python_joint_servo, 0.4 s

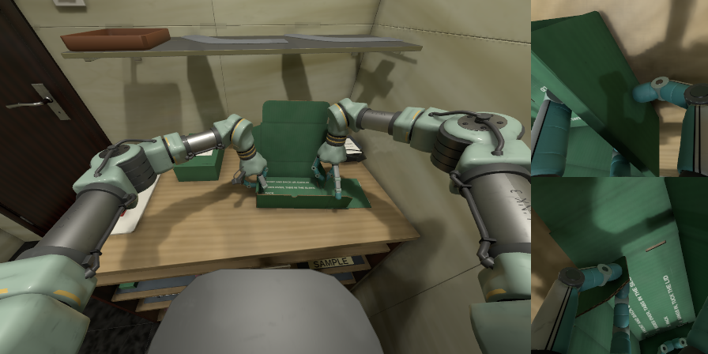R joints 99 28 -112 67 -102 99 61, 591 -222 52, -11 1 -99, -55 83 7, 70, tips 0 -5 143, 98 56 126, -7 7 138. L joints 84 18 -87 75 -114 90 119, 576 13 32, 0 -28 -96, 2 96 -28, 8, tips 0 24 130, 8 -1 128, -4 1 128. Torso joints 257. Base. Head 0 43. Camera 110 0 517, 73 0 -69, 0 -100 0
right.servo_j([1.727, 0.483, -1.948, 1.165, -1.772, 1.720, 1.071])
right.gripper.move(0.070)
right.move_thumb(0.000, -0.005, 0.143)
right.move_index(0.098, 0.056, 0.126)
right.move_middle(-0.007, 0.007, 0.138)
left.servo_j([1.467, 0.308, -1.518, 1.313, -1.984, 1.577, 2.069])
left.gripper.move(0.008)
left.move_thumb(0.000, 0.024, 0.130)
left.move_index(0.008, -0.001, 0.128)
left.move_middle(-0.004, 0.001, 0.128)
torso.move(0.257)
base.move(0.000, 0.000, 0.000)
head.move(0.001, 0.751)

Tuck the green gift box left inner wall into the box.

right.servo_j([1.726, 0.484, -1.947, 1.166, -1.772, 1.716, 1.074])
right.gripper.move(0.055)
right.move_thumb(0.000, 0.001, 0.138)
right.move_index(0.097, 0.056, 0.127)
right.move_middle(0.001, 0.000, 0.133)
left.servo_j([1.448, 0.322, -1.499, 1.321, -1.975, 1.554, 2.067])
left.gripper.move(0.012)
left.move_thumb(0.000, 0.009, 0.124)
left.move_index(-0.013, 0.007, 0.114)
left.move_middle(0.017, 0.010, 0.112)
